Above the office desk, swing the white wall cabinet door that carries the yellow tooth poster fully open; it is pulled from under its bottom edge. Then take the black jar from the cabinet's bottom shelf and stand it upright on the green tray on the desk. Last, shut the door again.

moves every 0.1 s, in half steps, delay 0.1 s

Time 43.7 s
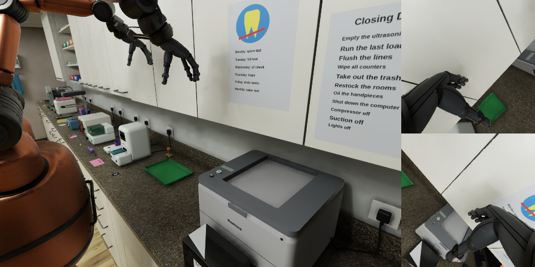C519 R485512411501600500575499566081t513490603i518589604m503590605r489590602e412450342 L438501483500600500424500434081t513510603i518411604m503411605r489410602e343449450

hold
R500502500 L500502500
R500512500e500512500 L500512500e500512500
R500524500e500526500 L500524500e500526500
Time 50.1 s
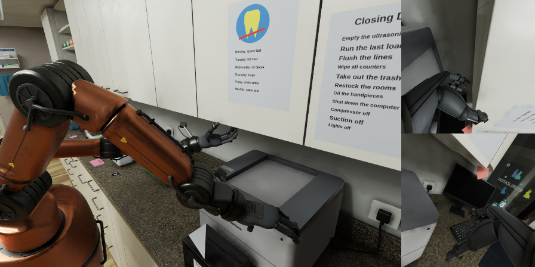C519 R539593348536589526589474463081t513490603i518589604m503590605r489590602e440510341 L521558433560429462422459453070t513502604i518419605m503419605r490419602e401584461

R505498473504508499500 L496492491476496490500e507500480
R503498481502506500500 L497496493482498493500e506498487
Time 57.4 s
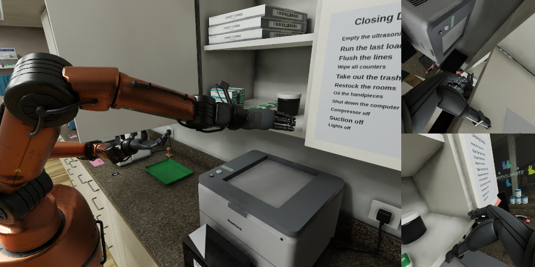C519 R550540395561536570578488438081t513490603i518589604m503590605r489590602e438509340 L457556433546413484415451522081t513510603i517411604m503410605r490410602e360600494

R537488577509510504500e550536550
R534488575509510506500e546538552
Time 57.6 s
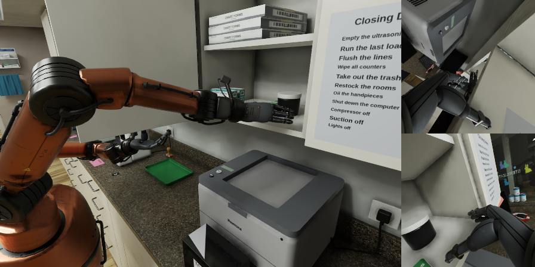C519 R553538404565533569575491434081t513490603i518589604m503590605r489590602e443512345 L457556433546413484416451522081t513510603i517411604m504410605r490410602e360600494

R524490563508506509500e536532550 L498500500
R517492546503502507500
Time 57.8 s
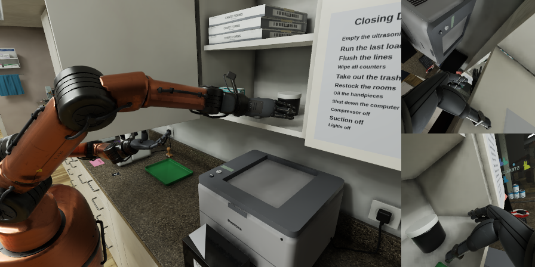C519 R558536414566533567572497431081t513490603i518589604m503590605r489590602e450518354 L458556433546413484416451522081t513510603i517411604m503410605r490410602e360600494

R508494523503502504500
hold
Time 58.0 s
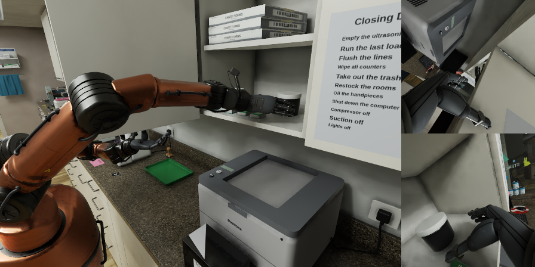C519 R559536417566534567572499430081t513490603i518589604m503590605r489590602e451519356 L457556433546413484416451522081t513510603i517411604m504410605r490410602e359600494

R500498498500500500500
hold
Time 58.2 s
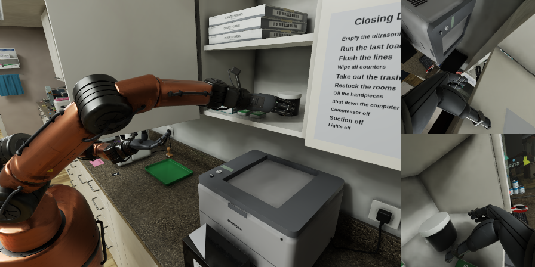C519 R560535418566534567571500430081t513490603i518589604m503590605r489590602e451520357 L457556433546413484416451522081t513510603i517411604m503410605r490410602e359600494

hold
R510494512
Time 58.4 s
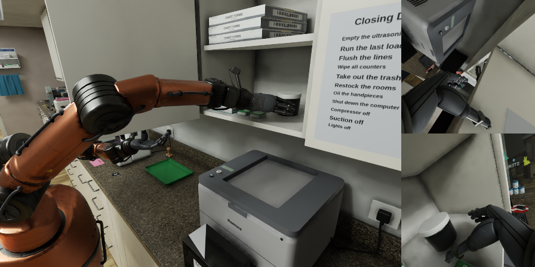C519 R560535418566534567571500430081t513490603i518589604m503590605r489590602e451520357 L457556433546413484416451522081t513510603i517411604m503410605r490410602e359600494

R525488524502498498500
R530486531
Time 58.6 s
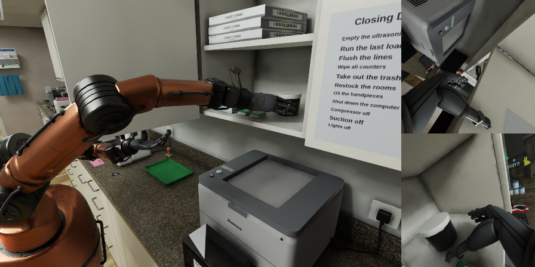C519 R561535419566534567572500430081t513490603i518589604m503590605r489590602e452521358 L457556433546413484416451522081t513510603i517411604m503410605r490410602e359600494

R530488531
R530492531502500498500
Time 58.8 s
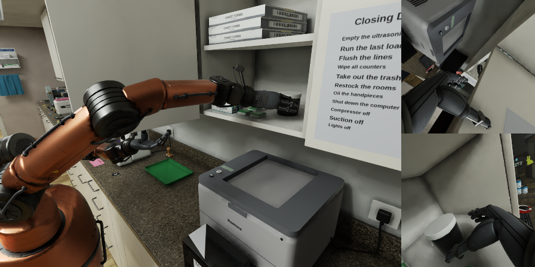C519 R564533423565533568572500431081t513490603i518589604m503590605r489590602e455524362 L457556433546413484416451522081t513510603i517411604m503410605r490410602e360600494

R530498529
R528506529
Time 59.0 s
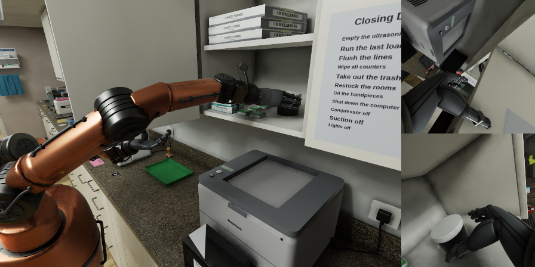C519 R568533426565533568572500431081t513490603i518589604m503590605r489590602e457528368 L457556433546413484416451522081t513510603i517411604m503410605r490410602e360600494

R524512528498500500500
R518514521
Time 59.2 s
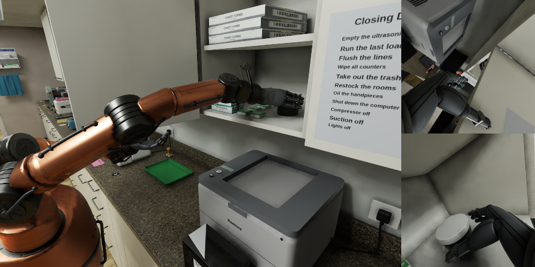C519 R571533429566532568572500431081t513490603i518589604m503590605r489590602e459534374 L457556433546413484416451522081t513510603i517411604m503410605r490410602e360600494

R511512514498502500500
R503506506
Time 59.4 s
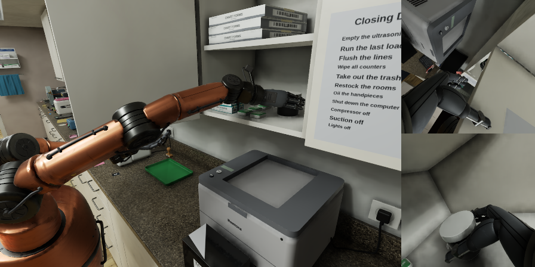C519 R573535432565533568572500431081t513490603i518589604m503590605r489590602e460539380 L457556433546413484416451522081t513510603i517411604m503410605r490410602e360600494

hold
R500498498
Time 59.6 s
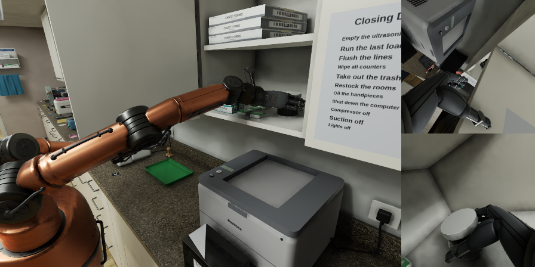C519 R574536433566534567572500430081t513490603i518589604m503590605r489590602e460541383 L457556433546413484416451522081t513510603i517411604m503410605r490410602e360600494

Rt500505501i500495501m500494500r500494500
Rt500512501i500488501m500488500r500488500
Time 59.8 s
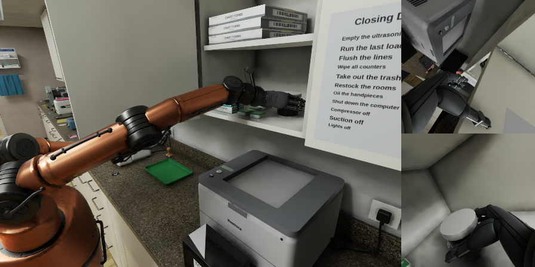C519 R574536432566534567572500430081t513490603i518589604m503590605r489590602e460541383 L457556433546413484416451522081t513510603i517411604m504410605r490410602e359600494

Rt500512501i500487501m500488500r500488500
Rt500512500i500489500m500488500r500488500
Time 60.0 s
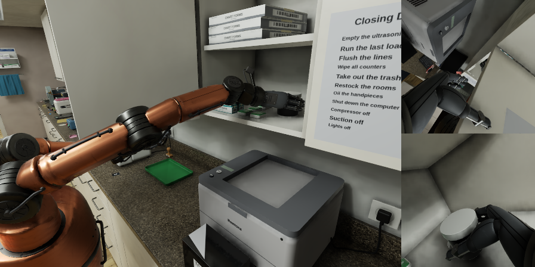C519 R574536432566534567572500430076t513495604i518583605m503584605r490584602e460541383 L457556433546413484416451522081t513510603i517411604m503410605r490410602e359600494

Rt500505501i500499501m500501500r500497500
Rt501515501i500496501m500499500r500499500
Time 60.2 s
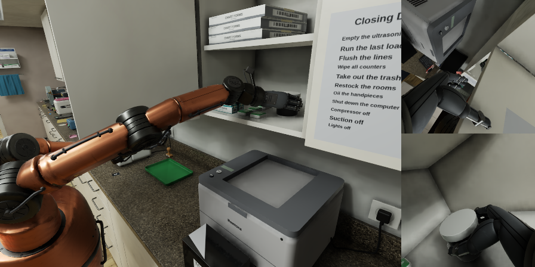C519 R574536432566534567572500430067t513498604i518578605m503578605r489576602e460541383 L457556433546413484416451522081t513510603i517411604m503410605r490410602e359600494

Rt501525501i500491501m500498500r500498500
Rt501524500i500488501m500495500
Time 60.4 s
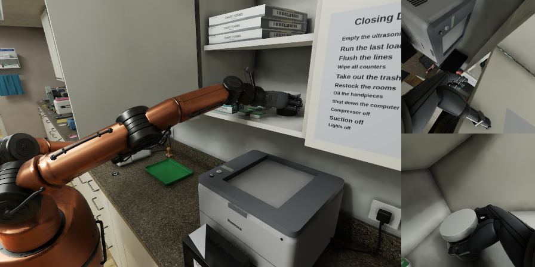C519 R574536432566534567572499430067t513500605i518579606m503579605r489578602e460541383 L457556433546413484416451522081t513510603i517411604m504410605r490410602e359600494

Rt501524499i500486500m500493500
hold
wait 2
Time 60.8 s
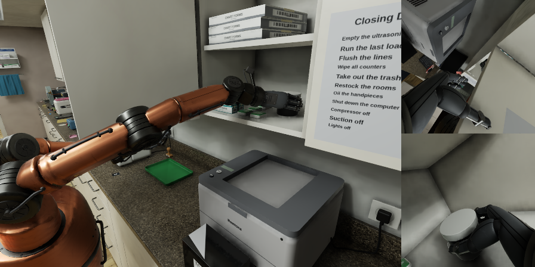C519 R574536432566534567572499430065t513501605i518579605m503579605r489578602e460541383 L457556433546413484416451522081t513510603i517411604m503410605r490410602e359600494

hold
R498496498
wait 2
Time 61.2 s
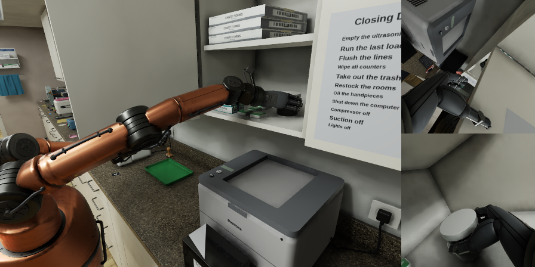C519 R574536432566534567572500430065t513501605i518579605m503579605r489578602e460541383 L457556433546413484416451522081t513510603i517411604m503410605r490410602e360600494

hold
R491488496
R486480490
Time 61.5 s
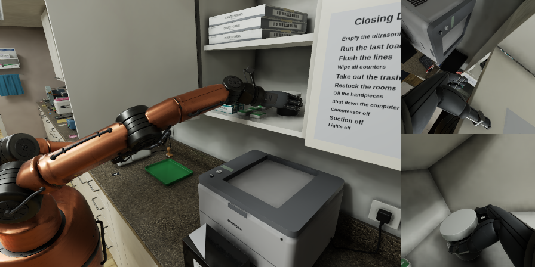C519 R574536432566534567572500430065t513501605i518579605m503579605r489578602e460541382 L457556433546413484416451522081t513510603i517411604m504410605r490410602e360600494

R483478485
R481478483
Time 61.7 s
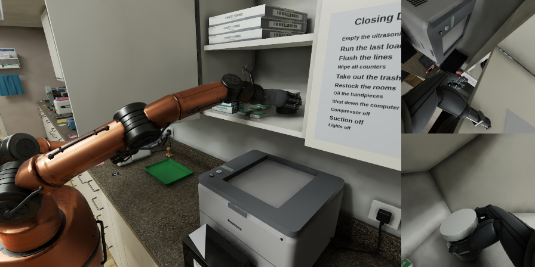C519 R572534432566534567572499430065t513501605i518579605m503579605r489578602e459537379 L458556433546413484416451522081t513510603i517411604m503410605r490410602e360600494

R476476480502500500500
R472478473
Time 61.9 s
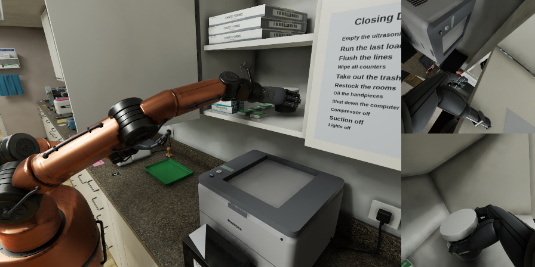C519 R570532430566534567572499430065t513501605i518579605m503579605r489578602e458534375 L457556433546413484416451522081t513510603i517411604m503410605r490410602e359600494

R462478460
R450482450
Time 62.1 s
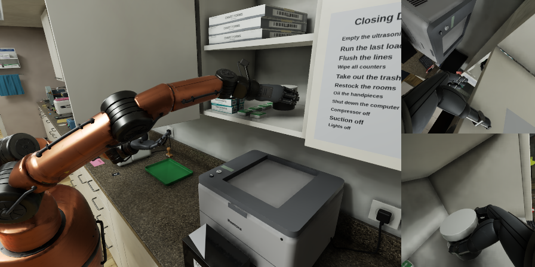C519 R567529427566533567571500430065t513501605i518579605m503579605r489578602e457529370 L458556433546413484416451522081t513510603i517411604m503410605r490410602e359600494

R441488446500502502500
R435492447
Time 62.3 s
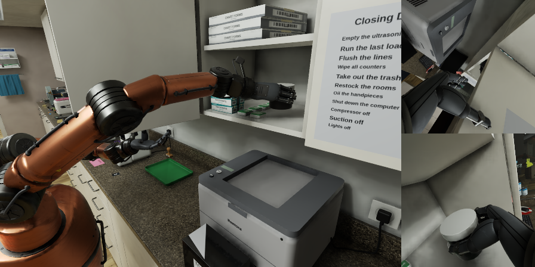C519 R562527422566533567571500430065t513501605i518579605m503579605r489578602e453521362 L458556433546413484416451522081t513510603i517411604m503410605r490410602e360600494

R426492453498498500500
R415490457
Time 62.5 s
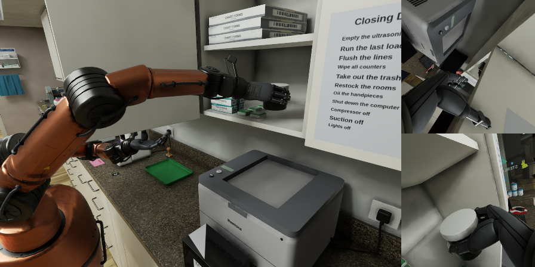C519 R555527416567533567571500429065t513501605i518579605m503579605r489578602e447514355 L457556433546413484416451522081t513510603i517411604m503410605r490410602e359600494

R409496458
R408508466500496502500
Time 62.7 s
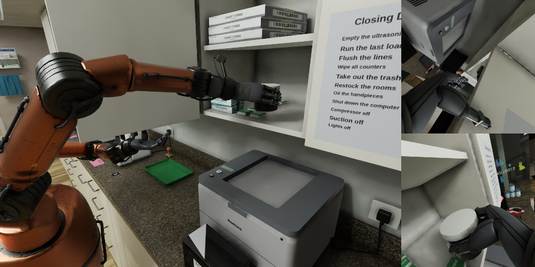C519 R546526411566533567572499430065t513501605i518579605m503579605r489578602e438507349 L458556433546413484416451522081t513510603i517411604m504410605r490410602e359600494

R416522497500488502500
R424534531498482502500
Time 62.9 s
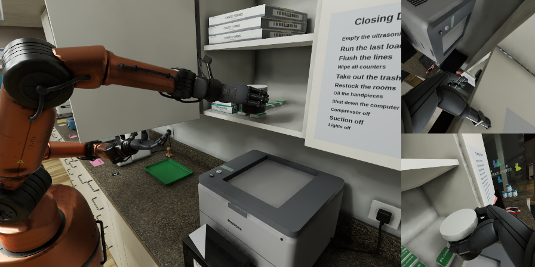C519 R536527407565533568572500431065t513501605i518579605m503579605r489578602e429501345 L457556433546413484415451522081t513510603i517411604m503410605r490410602e359600494

R435538553498478502500
R438538562500474500500
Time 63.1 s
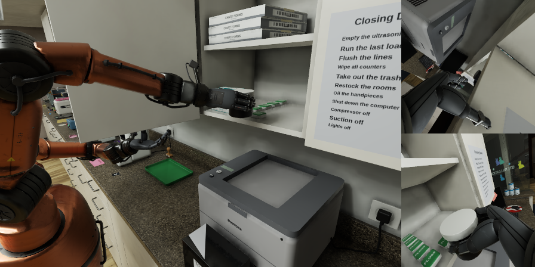C519 R527530410560534572577500436065t513501605i518579605m503579605r489578602e424499344 L457556433546413484415451522081t513510603i517411604m503410605r490410602e359600494

R442536560502474500500
R447532553500478500500
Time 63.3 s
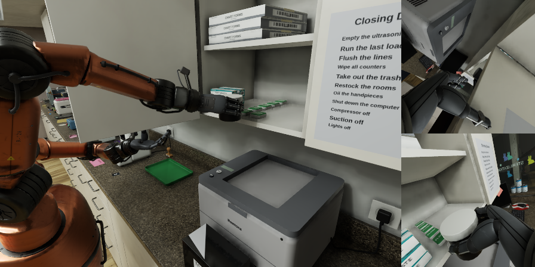C519 R520535417553534578583500444065t513501605i518579605m503579605r489578602e423498344 L457556433546413484416451522081t513510603i517411604m504410605r490410602e360600494

R459524540500482500500t500523499i499486501r501496500
R471516528500486500500
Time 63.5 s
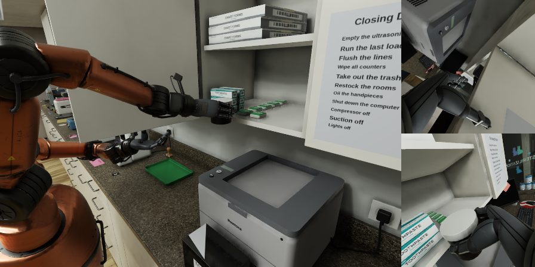C519 R514539423546534582587500451065t513501605i518579605m503579605r489578602e423498345 L457556433546413484416451522081t513510603i517411604m503410605r490410602e360600494

R485508515
hold
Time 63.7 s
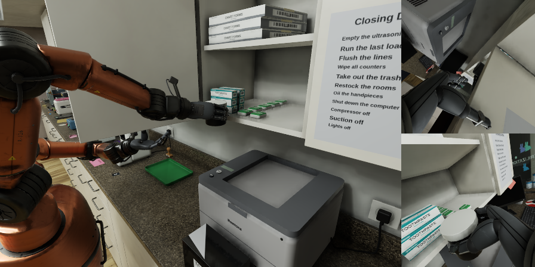C519 R510541427542534584590500456065t512501605i517579606m503579605r490578602e423498345 L457556433546413484416451522081t513510603i517411604m503410605r490410602e360600494

hold
hold
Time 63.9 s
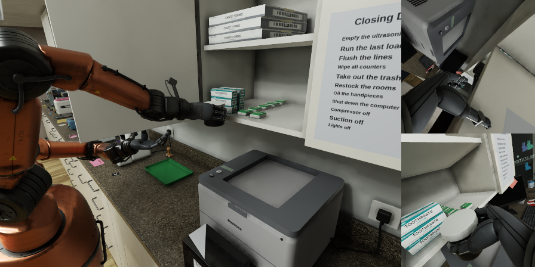C519 R510541427541534585590500456065t512501605i517578606m503579605r490578602e423498345 L457556433546413484416451522081t513510603i517411604m503410605r490410602e360600494

R500502498 L500502500
R500512498e503516495 L500512500e500508502
R500526500e501530496 L500526500e500522502
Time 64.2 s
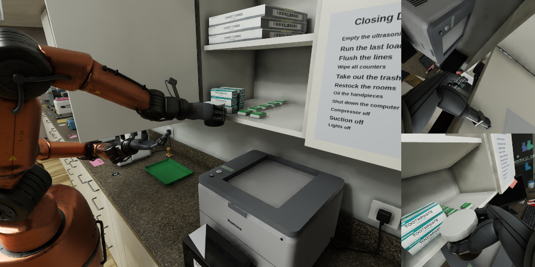C519 R510541427541534585590499456065t512501605i517578606m503579605r490578602e423498345 L457556433546413484416451522081t513510603i517411604m503410605r490410602e359600494

R500538498e500540498 L500538500e500536500
R498544500e502542500 L500546500e498548498
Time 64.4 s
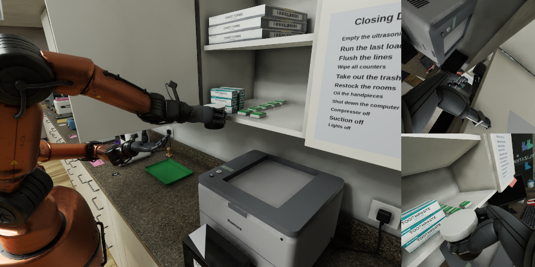C519 R510545427541534584590500456065t512501605i517578606m503579605r490578602e424502344 L457559433546413484416451522081t513510603i517411604m503410605r490410602e359602494

R498548500e504544499 L498550500e497552496
R498546500e504544499 L498546498e498548498
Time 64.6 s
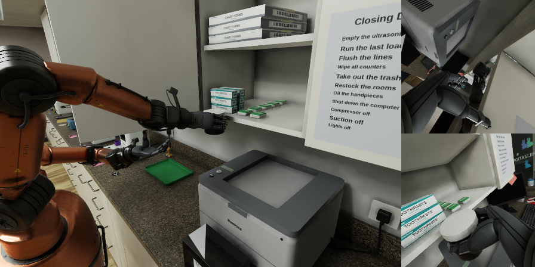C519 R510550427541534585590500456065t512501605i517578606m503579605r490578602e424506344 L458564433546413484416451522081t513510603i517411604m503410605r490410602e359608494

R500542498e500542500 L500542498e500542500
R500538498e498540500 L500538498e500538500
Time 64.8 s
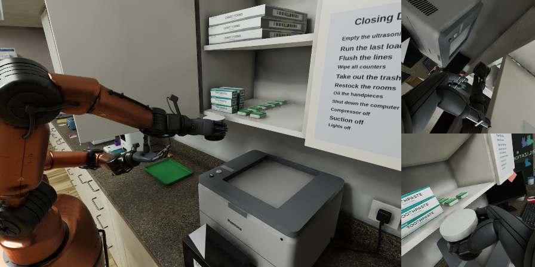C519 R510555428541534585590500456065t512501605i517578606m503579605r490578602e425511344 L457570433546413484415451522081t513510603i517411604m503410605r490410602e359613493

R500536500e498538500 L498538500e500538500
R500536500e498538500 L498536500e500538500
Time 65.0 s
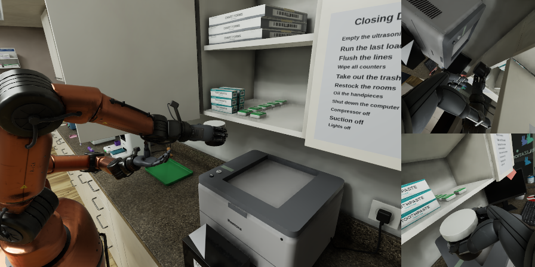C519 R510560427541534585590500456065t512501605i517578606m503579605r490578602e425516344 L458574433546413484416451522081t513510603i517411604m503410605r490410602e359618493

R498538500e498540498 L500538500e500540500
R498540498e500542498 L500540498e500540500
